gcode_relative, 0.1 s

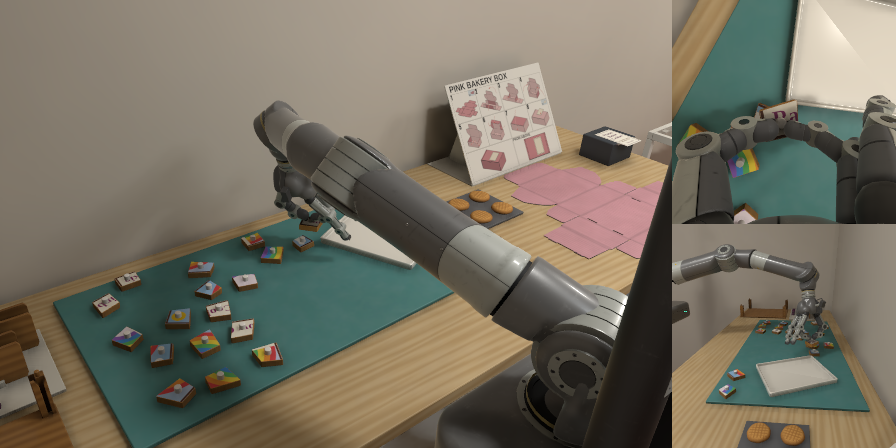R 821 -93 91, 10 -33 -94, -87 -48 8, 5, tips 0 -18 158, 30 104 173, 0 10 160, -30 98 174. Base. Camera -216 596 806, 70 -51 -51, -59 -81 0

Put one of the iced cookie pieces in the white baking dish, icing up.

G91 G1 X-3.5 Y-18.7 Z-2.9 A0.2 B-0.4 C-6.2 S0.0
